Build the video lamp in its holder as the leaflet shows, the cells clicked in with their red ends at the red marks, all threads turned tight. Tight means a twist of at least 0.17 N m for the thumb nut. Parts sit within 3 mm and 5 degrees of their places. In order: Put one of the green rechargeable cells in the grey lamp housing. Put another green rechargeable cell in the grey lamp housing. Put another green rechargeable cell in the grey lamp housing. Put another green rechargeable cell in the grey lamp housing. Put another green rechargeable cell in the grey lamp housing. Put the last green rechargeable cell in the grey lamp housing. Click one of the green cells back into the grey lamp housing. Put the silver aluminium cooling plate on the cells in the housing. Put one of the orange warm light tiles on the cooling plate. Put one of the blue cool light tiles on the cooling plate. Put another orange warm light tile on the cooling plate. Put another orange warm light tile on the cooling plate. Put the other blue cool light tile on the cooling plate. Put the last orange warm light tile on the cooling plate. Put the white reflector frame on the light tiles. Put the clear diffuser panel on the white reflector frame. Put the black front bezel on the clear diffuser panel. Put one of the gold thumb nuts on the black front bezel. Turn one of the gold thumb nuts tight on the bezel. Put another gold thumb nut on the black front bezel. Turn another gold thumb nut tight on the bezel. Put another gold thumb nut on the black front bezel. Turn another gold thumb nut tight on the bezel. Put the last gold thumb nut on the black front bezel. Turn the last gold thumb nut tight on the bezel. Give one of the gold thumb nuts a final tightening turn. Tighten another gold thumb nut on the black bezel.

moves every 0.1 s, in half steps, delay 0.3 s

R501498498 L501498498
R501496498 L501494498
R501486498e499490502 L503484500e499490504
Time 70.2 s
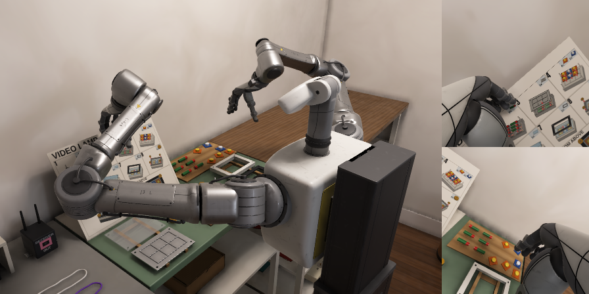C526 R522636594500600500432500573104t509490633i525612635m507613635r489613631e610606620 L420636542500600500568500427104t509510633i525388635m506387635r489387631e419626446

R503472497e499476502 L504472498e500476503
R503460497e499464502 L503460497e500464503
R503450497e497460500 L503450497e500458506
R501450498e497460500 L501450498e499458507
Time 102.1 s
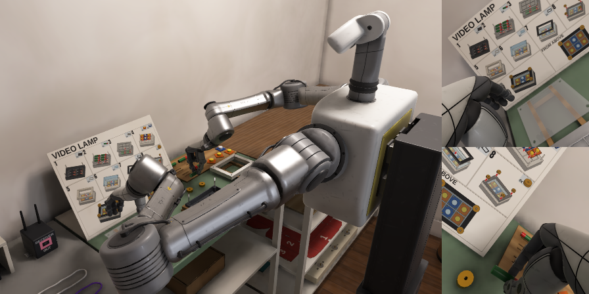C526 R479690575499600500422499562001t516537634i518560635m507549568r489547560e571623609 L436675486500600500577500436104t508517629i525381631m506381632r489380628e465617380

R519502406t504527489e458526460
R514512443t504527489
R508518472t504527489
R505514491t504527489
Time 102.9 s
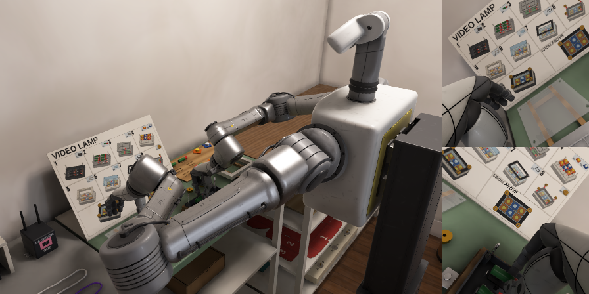C526 R485693546500600500422500563001t516537634i518560635m507549568r489547560e559630598 L436675486500600500577500436104t508517629i525381631m506381632r489380628e465617381

R503502500500502500500t506540479i508461476
R503508500t506541478i508460475
R503514500500504500500t507542478i509460475
R503518500500506500500t506541478
R503522500t506541478i509459474
R503524500t506541478
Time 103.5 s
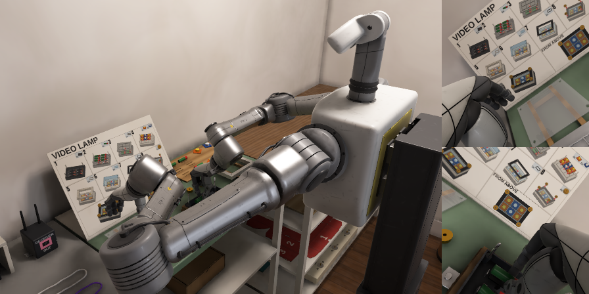C526 R485694546500600500423500564000t517538633i518560635m507549568r489547560e559631597 L436675486500600500577500436104t508517629i525381631m506381632r489380628e465617381

R503528500t506541478
R502532501t506541478
R502532501t505541478
R500528500t505541478
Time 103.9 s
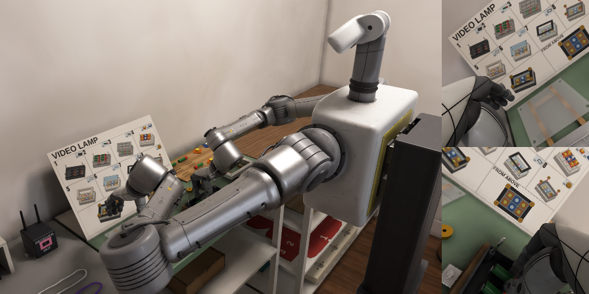C526 R485698546500600500425500566000t517538634i517560635m507549568r489547560e559633596 L437674486500600500577500436104t508517629i525381631m506381632r489380628e465617381

R500512500t505541478
R501498498t505541478
R501496498t505542478
Rt505541478
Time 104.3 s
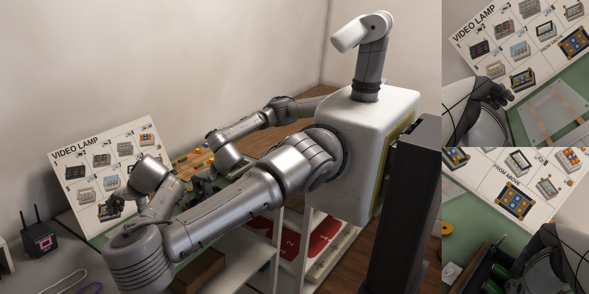C526 R485699546499600500425500566001t516538633i517560635m507549568r489547560e559633596 L437674486500600500577500436104t508517629i525381631m506381632r489380628e465617381

R501498498t505542478
Rt505542478
Rt504533486i507467483
R501496498t501512497i502488496
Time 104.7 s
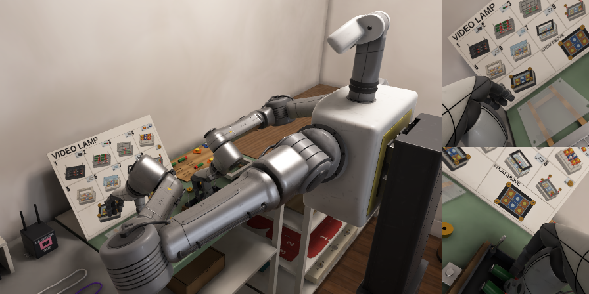C526 R485699546500600500425500566001t516538634i517560635m507549568r489547560e559632596 L436675486500600500577500436104t508517629i525381631m506381632r489380628e465617381

R501494498t500500499i500501500
R501494498t500500499
R501492498t500500499i500501499
R501480498t500500499e499496502
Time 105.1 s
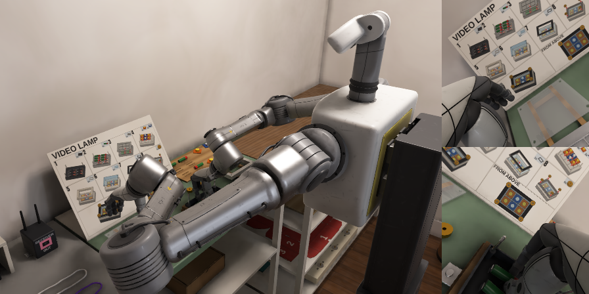C526 R485698546500600500425500566002t516536634i517561636m507549568r489547560e559632596 L436675486500600500577500436104t508517629i525381631m506381632r489380628e465617381

R502466504t500498500i500503500e499490504
R498458524t499494500i499508500m500499503r500499503
R491458548t499492501i499510501m500499505r500499506
R483474585500498500500t499493501i499509500m500499508r500499506
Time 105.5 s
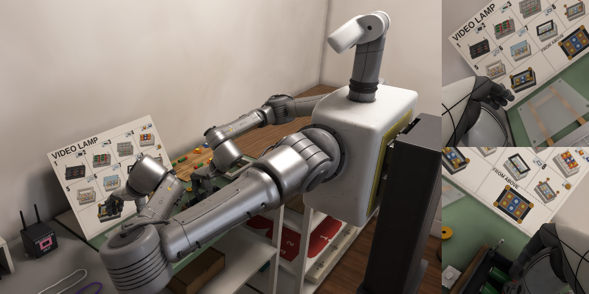C526 R484694546500600500425500566004t516535633i517563635m507549567r489547560e559631597 L436675486500600500577500436104t508517629i525381631m506381632r489380628e465617381

R477490617m500499507r500499506
R472498641500498500500m500501504r500498505e552480541
R469498655i500501500m500500502e548480536
R467498660500498500500m500500502r500499502e538482527
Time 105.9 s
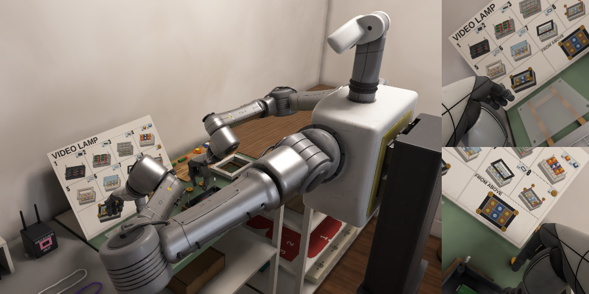C526 R480689562500600500424500565017t515527634i516574635m507547576r489545567e564624604 L436675486500600500577500436104t508517629i525381631m506381632r489380628e465617381

R466498662500498503500m500500502e529486519
R470500657500498503500m500500502e517492511
R472498649500498503500m499500502e503496503
R475498626e493500496
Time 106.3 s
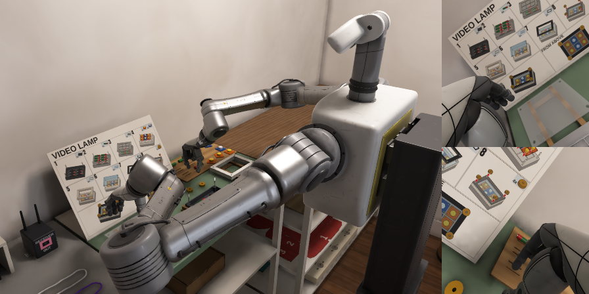C526 R473689595501600500423501564018t515526634i516575635m507547578r489543571e573620610 L436675486500600500577500436104t508517629i525381631m506381632r489380628e465617380

R483500595m500500501e486504491
R491510558503498503500
R497518529
R501518508502500501500
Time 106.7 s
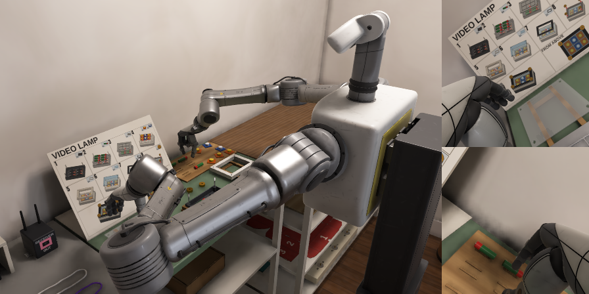C526 R467689622501600499422501563018t515526634i517575635m507547580r489543571e572619611 L436675486500600500577500436104t508517629i525381631m506381632r489380628e465617380

hold
hold
hold
hold
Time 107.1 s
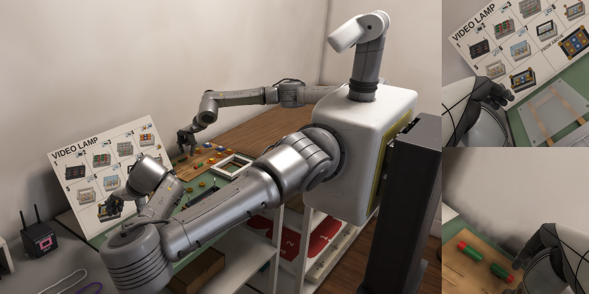C526 R466692626500600500422500562018t515526634i517575635m507547580r489543571e571621609 L436675486500600500577500436104t508517629i525381631m506381632r489380628e465617380

hold
R492504501t501504500i500497500
R479512500t501505500i500496500
R473524501t501505500i500496500
R474530499t501504500i500495500
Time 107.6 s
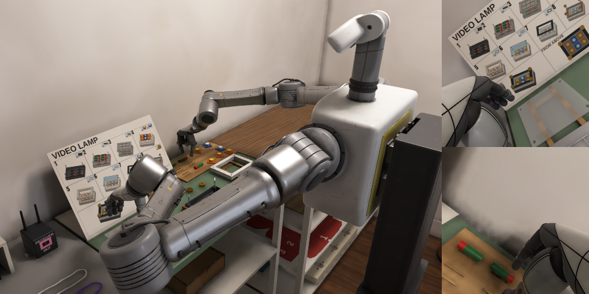C526 R465693626500600500422500562017t515527634i517574635m507547580r489543571e570621609 L436675486500600500577500436104t508517629i525381631m506381632r489380628e465617380

R487526500500502500500t501504500i500495500
R497518500t501504500i500495500
Rt500504500i500495500
Rt501504500i501495500
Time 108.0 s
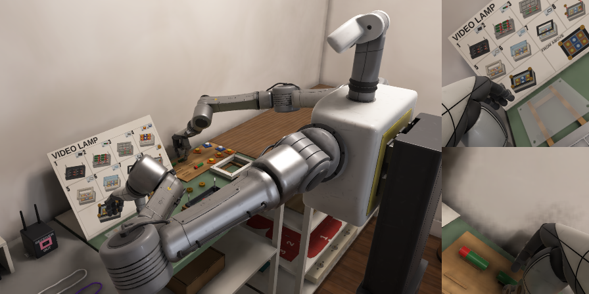C526 R460698626501600500422501563008t516533634i517568635m507547580r489543571e564624604 L436675486500600500577500436104t508517629i525381631m506381632r489380628e465617380

R504498498t500499500i501495500
Ri501495500
Rt500506498i500495498
Rt502518494i502487494m500500497r500500498
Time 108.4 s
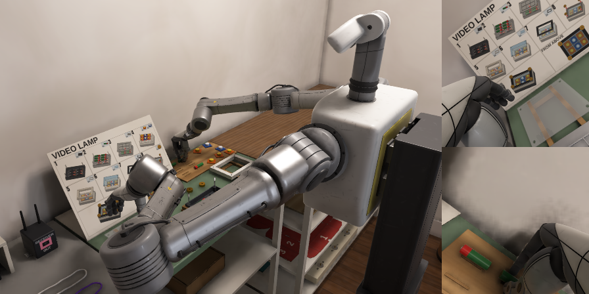C526 R460699626500600500422500563003t516536635i517563636m507547580r489543571e564625603 L436675486500600500577500436104t508517629i525381631m506381632r489380628e465617380

Rt503528490i504478490r500500497
Rt503529489i505475488m500500496r500500497
Rt503527489m500500497r500500497
Rt503527489i505474488m500500497r500500497
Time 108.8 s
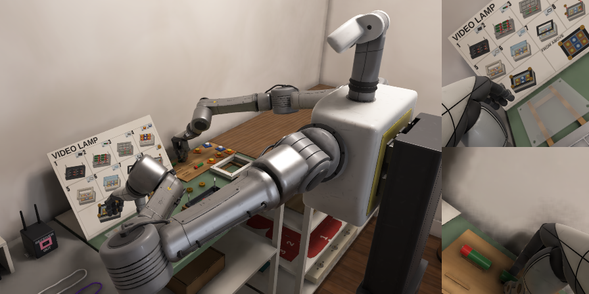C526 R460700626500600500422500563000t516537634i517561635m507547578r489543569e564625603 L436675486500600500577500436104t508517629i525381631m506381632r489380628e465617380

R503490500t503527489m500500497r500500497
R503476500t503527489m500500497r500501497
R505450494t503527489m500500497r500501497
R511420483t503527489m500500497r500501497
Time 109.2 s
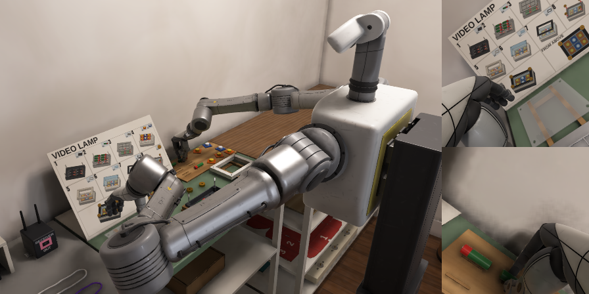C526 R460699626500600500422500563000t517538634i517561635m507547574r489543566e564624604 L436675486500600500577500436104t508517629i525381631m506381632r489380628e465617380

R519402461t503527489m500500497r500501497
R534400432t503527489m500500497
R547420401t503527489m500501498r500501499e533466525
R557456376t503527489m500501498r500501499
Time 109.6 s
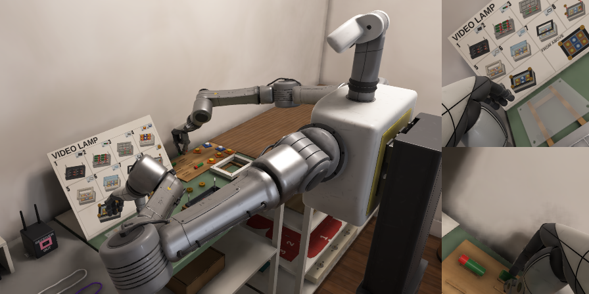C526 R461685623500600500422500563000t517538634i517561635m507547570r489545562e568616609 L436675486500600500577500436104t508517629i525381631m506381632r489380628e465617380

R562482361t503527489
R564494355t503527489
R566498357t503526489
R566500357t502526489
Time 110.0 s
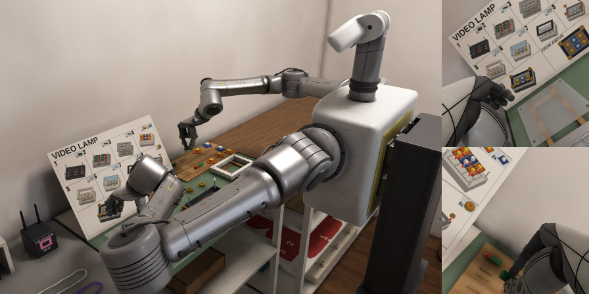C526 R472674598499600501422499563000t517538634i517561635m507548568r489546560e574611613 L436675486500600500577500436104t508517629i525381631m506381632r489380628e465617380

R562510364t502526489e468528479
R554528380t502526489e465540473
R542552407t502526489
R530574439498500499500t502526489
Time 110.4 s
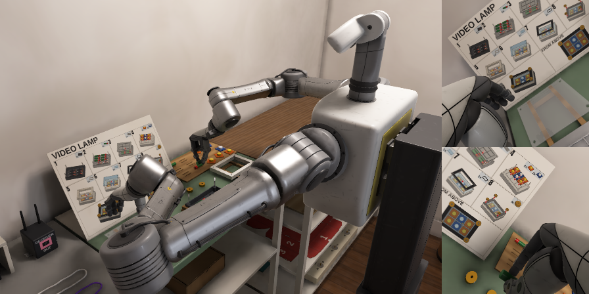C526 R486674569499600501422499563000t517538634i517561635m507548568r489546560e571613611 L436675486500600500577500436104t508517629i525381631m506381632r489380628e465617381

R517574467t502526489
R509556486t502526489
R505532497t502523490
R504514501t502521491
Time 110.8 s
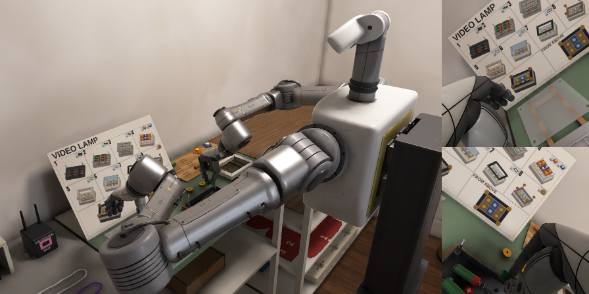C526 R492688555500600500423500563000t517542633i518556634m507548568r489546560e567623606 L436675486500600500577500436104t508517629i525381631m506381632r489380628e465617381

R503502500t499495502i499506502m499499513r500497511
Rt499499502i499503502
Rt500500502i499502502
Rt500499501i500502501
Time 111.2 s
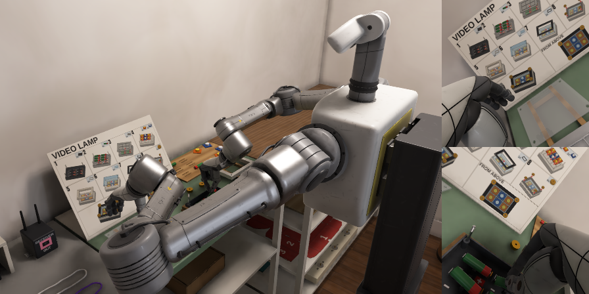C526 R492693554500600500423500563000t518544633i518555633m507547571r489545562e567626605 L436675486500600500577500436104t508517629i525381631m506381632r489380628e465617381

R507496501t499493500i499507500
R512494502500498500500t499490500i499511500
R520492501500496500500
R529488503500494500500
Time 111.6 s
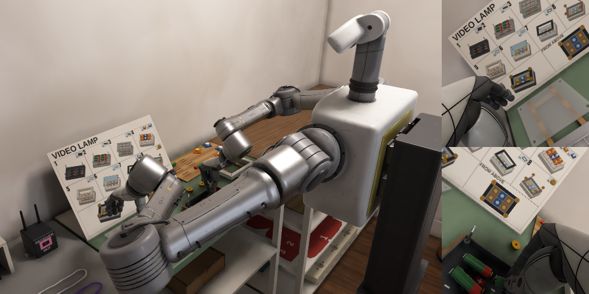C526 R492693554500600500423500563000t517540634i518560635m506547581r489543571e567626605 L436675486500600500577500436104t508517629i525381631m506381632r489380628e465617381

R529488503500494500500
R521490502500494500500t500499500
R512494502
R504496501
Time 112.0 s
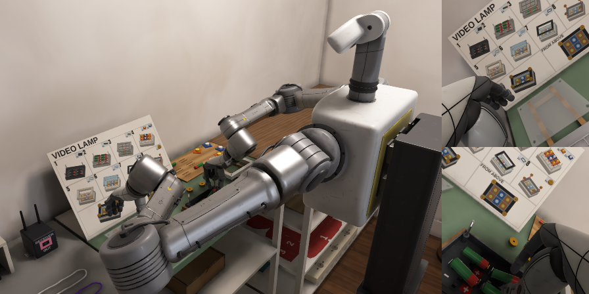C526 R497691555500600500420500560009t516533634i517568635m506548581r489543571e570624608 L436675486500600500577500436104t508517629i525381631m506381632r489380628e465617381

hold
hold
R499498502510498498500
R493500502521496494500
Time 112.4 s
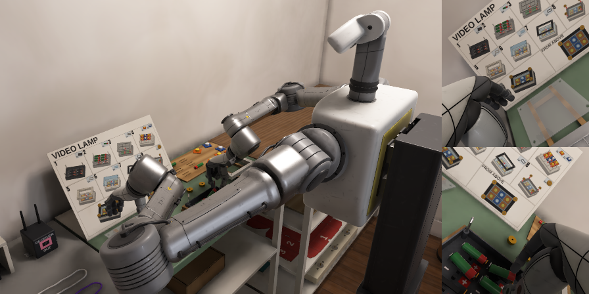C526 R498690555500600500419500559009t516532634i517569635m506548581r489543571e571623609 L436675486500600500577500436104t508517629i525381631m506381632r489380628e465617381

R486506498534492487500
R483514499541490485500e419474453
R484520500535492490500e432478456
R493522502521496494500e456486468
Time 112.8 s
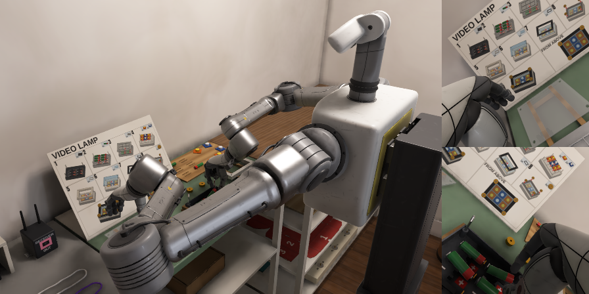C526 R496691556505599514417496556009t516532634i517569635m506548581r489543571e564621605 L436674486500600500577500436104t508517629i525381631m506381632r489380628e465617381

R502518501510498498500e476490482
R504512501503500500500e485492490
Re493494496
hold
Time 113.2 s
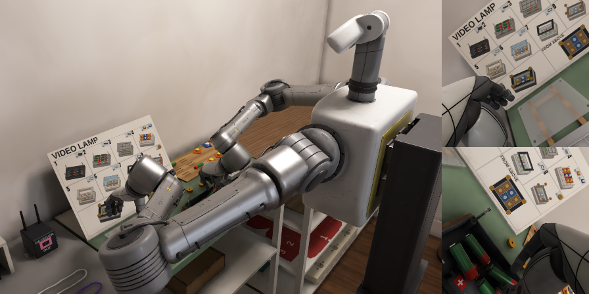C526 R494695557509594532415491552009t516532634i517569635m506548581r489543571e553617598 L436675486500600500577500436104t508517629i525381631m506381632r489380628e465617381

hold
hold
Rt500502500i499499500
Rt501505500i500495500
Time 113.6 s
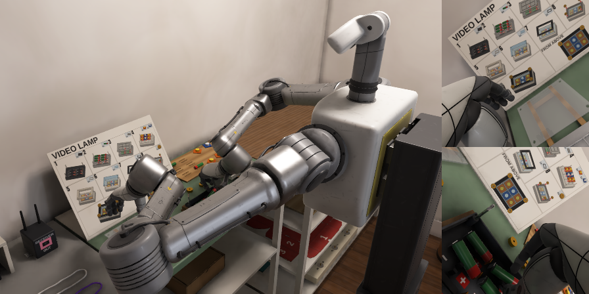C526 R494696557509594532415491552009t516532634i517569635m506548581r489543571e552616597 L436675486500600500577500436104t508517629i525381631m506381632r489380628e465617381

Rt501505500
Rt501505500i501495500
Rt500499500i501495500
Rt500499500i501495500
Rt501506498i501495498m500500499
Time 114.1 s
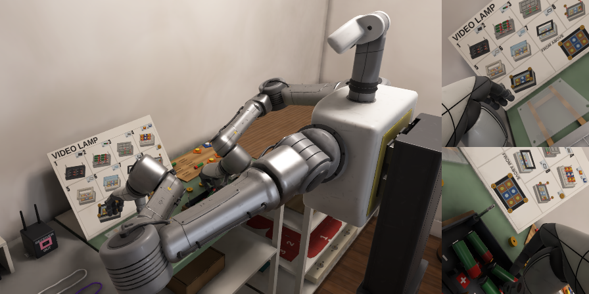C526 R494696557509594532415491552003t516536635i517564636m506547581r489543571e552617597 L436675486500600500577500436104t508517629i525381631m506381632r489380628e465617381

Rt502515496i502489496m500500497r500501498
Rt503522493i503483493m500500496r500500497
Rt502521492i502482492r500500497
Rt502520493i502481492m500500497r500500497
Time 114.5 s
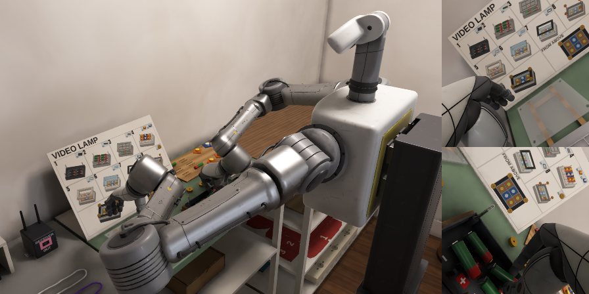C526 R494696557509594532415491552001t516537634i518561635m506548579r489543570e552617597 L436675486500600500577500436104t508517629i525381631m506381632r489380628e465617381

Rt502520493m500500497r500500497
Rt502520493m500500497r500500497
Rt502521493m500500497r500501497
Rt502520493m500500497r500501497
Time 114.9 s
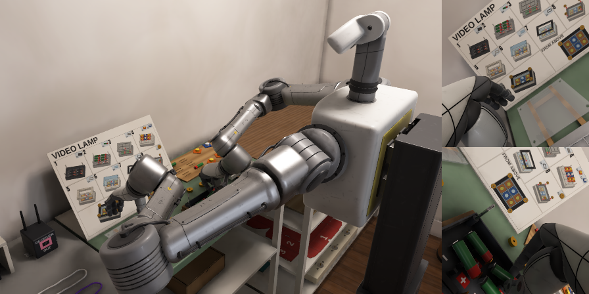C526 R494696557509594532415491552000t517538634i517561635m506548575r489544566e552617597 L436675486500600500577500436104t508517629i525381631m506381632r489380628e465617381

Rt502520493m500500497r500501497
Rt502520492m500500497
Rt502520492m500500497r500501498
R503494500t502520492m500500497
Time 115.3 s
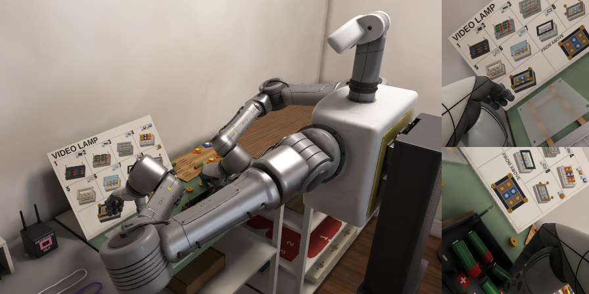C526 R494696557509594532415491552000t517539634i517561635m506548571r489545562e552616597 L436675486500600500577500436104t508517629i525381631m506381632r489380628e465617381

R503486500t502520493r500502499
R507480498496502502500t502520493
R515478494490504502500t502520493
R527486486481506507500t502520493
R538494480471510510500t502520493
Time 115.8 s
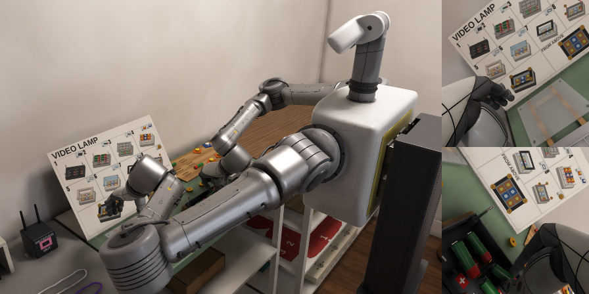C526 R494694557509595531415491552000t517539634i517561635m507548568r489546560e553615598 L436675486500600500577500436104t508517629i525381631m506381632r489380628e465617381

R543498476467512511500t502520492
R545500478470512511500t502520492
R533502483477510509500t502520492
R520500488485506506500t502520493
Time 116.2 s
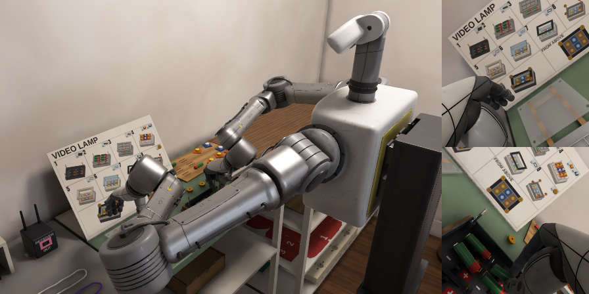C526 R500692553505599515419495558000t517539634i517561635m507548568r489547560e561618604 L436675486500600500577500436104t508517629i525381631m506381632r489380628e465617381

R509500495t502520493
Rt502520493
Rt502520493
Rt502520493
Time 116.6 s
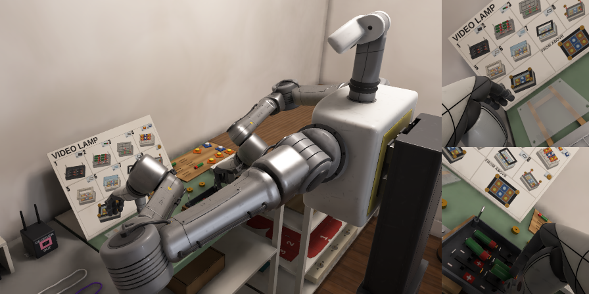C526 R505692549500600500422500563000t517539634i517561635m507548568r489547560e566621607 L436675486500600500577500436104t508517629i525381631m506381632r489380628e465617381

Rt502525490i504477490
R504502501t504537481i507465480m500500501r500499501
R504506501t505542477i508461476
R506514500t506542477i507460475m500501500
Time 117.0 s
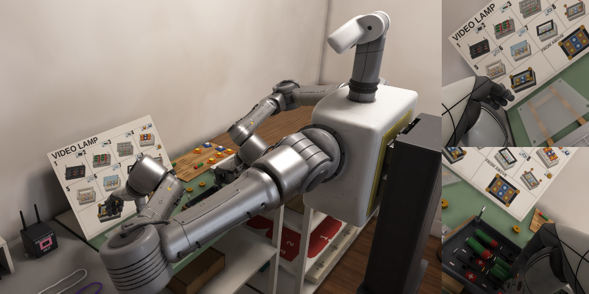C526 R505693549500600500422500563000t517539634i518561635m507548568r489547560e566621607 L436675486500600500577500436104t508517629i525381631m506381632r489380628e465617381

R504520498t506541477r500500499
R503524500t504536479i507466478
R504528501t504533481i507468480
R504536501t499500501i499502501m500498512r500497511e509530495
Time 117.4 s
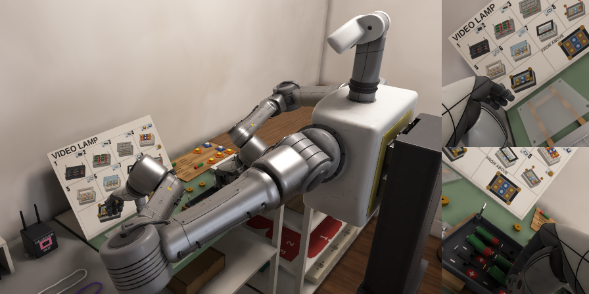C526 R506695549500600500422500563000t518546632i518555633m507549568r489546561e567622606 L436675486500600500577500436104t508517629i525381631m506381632r489380628e465617381

R504544501t500502500i500499500m500498510r500497510e509536492
R503542503r500499507e505526494
R505538504498500499500t500503500r500501500
R505526504t500503500m500500499
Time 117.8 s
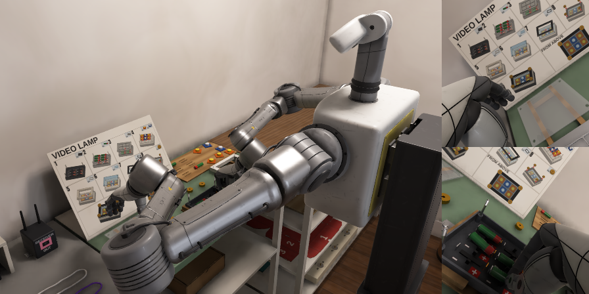C526 R505697548499600500422499563000t518545632i518557634m507547577r489543568e568624606 L437674486500600500577500436104t508517629i525381631m506381632r489380628e465617381

R503512503
R503510503
hold
Rt500504499
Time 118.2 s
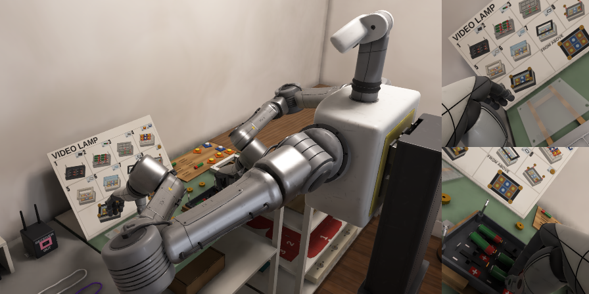C526 R505697548500600500422500563000t518544633i518557634m507547577r489544569e568624606 L436675486500600500577500436104t508517629i525381631m506381632r489380628e465618381

Rt500504499
Rt500502499i500498499
R503504503t500501500i500499500
R504498501t500499500i500501500
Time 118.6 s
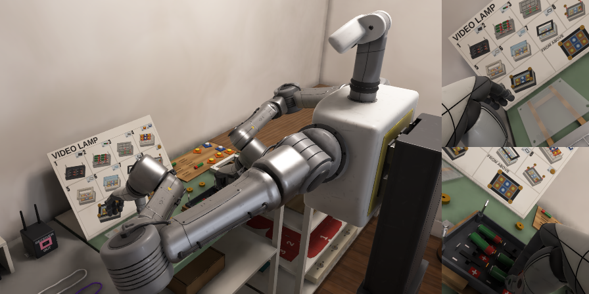C526 R505697548500600500422500563000t518545633i518557634m507547577r489544568e568624606 L436674486500600500577500436104t508517629i525381631m506381632r489380628e465617381

R504496501
R503492503t500499500i500501500
R502470504t500498500i500501500
R499444510t499496500i499504500m500500501r500500501
R491426532t499491501i499509501m500500502r500500502
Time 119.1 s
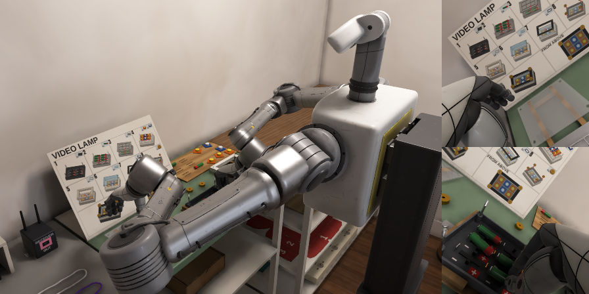C526 R506696549500600500422500563000t517544633i518559635m507547577r489544568e568623607 L436675486500600500577500436104t508517629i525381631m506381632r489380628e465617381

R483424561t498488501i499512501m500500502
R471446596t498488501i499512501m500500502r500499502
R461470621
R456488636e559476529
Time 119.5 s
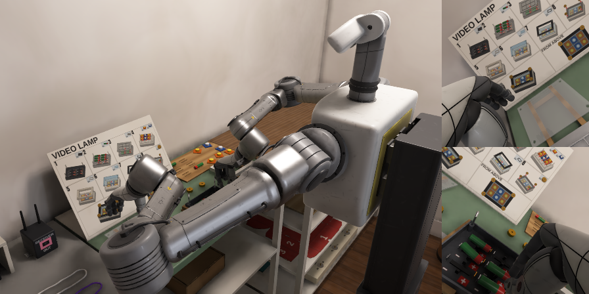C526 R504684553500600500422500563003t516537634i517565635m507547579r489544570e570612611 L436675486500600500577500436104t508517629i525381631m506381632r489380628e465617381

R455496640
R455506640
R456518636
R465542619
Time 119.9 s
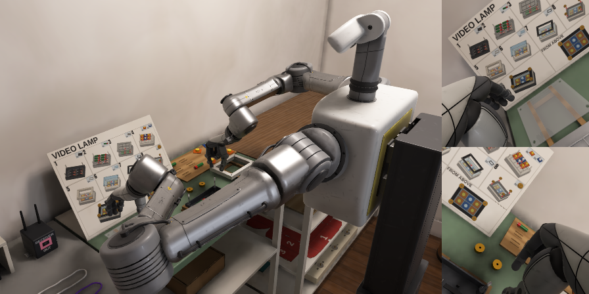C526 R495678579501600500422501563017t515527634i516574636m507547580r489543571e582605617 L436675486500600500577500436104t508517629i525381631m506381632r489380628e465617381

R473560595
R485558558
R494542529
R501524508
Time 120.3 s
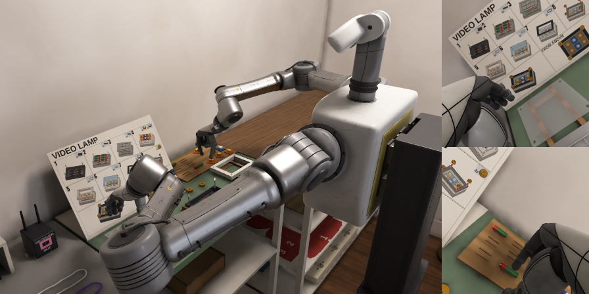C526 R486684606501600499422501563017t515527634i516574636m507547580r489543571e584608618 L436675486500600500577500436104t508517629i525381631m506381632r489380628e465617380

hold
hold
R501500498
R500502500t501503500i500497500
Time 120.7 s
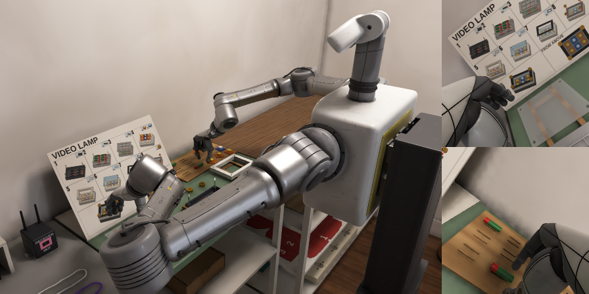C526 R484692612500600499422500563017t515527634i516574636m507547580r489543571e584611617 L436675486500600500577500436104t508517629i525381631m506381632r489380628e465617380

R495506506t501506500i500494500
R487514512t501506500i500494500
R483524514t501505500i500494500
R484532513502502501500t501504500i501494500
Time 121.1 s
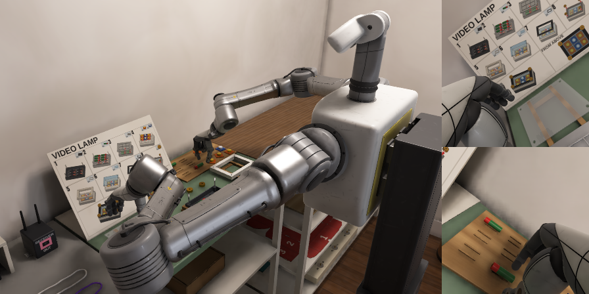C526 R483692612500600500422500563015t515529634i516573636m507547580r489543571e583612617 L436675486500600500577500436104t508517629i525381631m506381632r489380628e465617380

R491528508t501504500i501494500
R499518502t501504500i501493500
R503508500500500500500t500504500i500494500
Rt500501499i500497499
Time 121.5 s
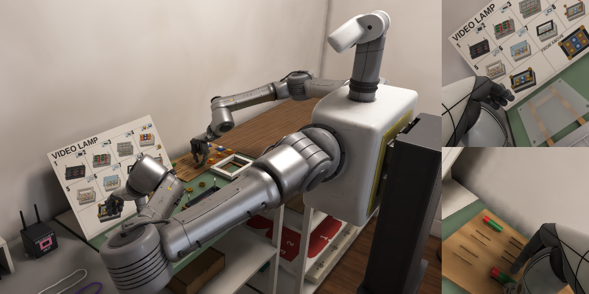C526 R480698615500600500423500564004t516535634i517565636m507547580r489543571e580616615 L436675486500600500577500436104t508517629i525381631m506381632r489380628e465617380

Rt501507498i501492497m500500499r500500499
Rt501514495i502486494m500500496r500500497
Rt502519494i503483493
Rt502519494m500500497r500500497
